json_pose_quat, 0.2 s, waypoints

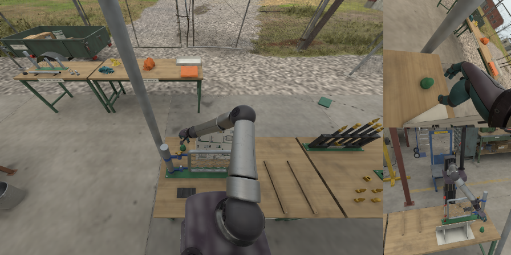R 605 206 962, 8 -9 -99, 69 72 -1, 54, tips 15 13 124, 24 81 125, 6 82 125, -10 41 66, -21 39 60. Base. Head 0 50. Camera 21 154 1815, 64 0 -77, 0 -100 0
{"arm": {"position": [0.605, 0.206, 0.962], "rotation": [0.053, 0.370, 0.927, -0.027], "gripper": 0.054, "thumb": [0.015, 0.013, 0.124], "index": [0.024, 0.081, 0.125], "middle": [0.006, 0.082, 0.125], "ring": [-0.010, 0.041, 0.066], "little": [-0.021, 0.039, 0.060]}, "base": [0.000, 0.000, 0.000], "head": [-0.001, 0.873]}

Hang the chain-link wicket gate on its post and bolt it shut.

{"arm": {"position": [0.620, 0.224, 0.900], "rotation": [0.012, 0.330, 0.944, -0.004], "thumb": [0.015, 0.012, 0.124], "index": [0.024, 0.080, 0.125], "middle": [0.006, 0.081, 0.125]}, "head": [0.001, 0.874]}
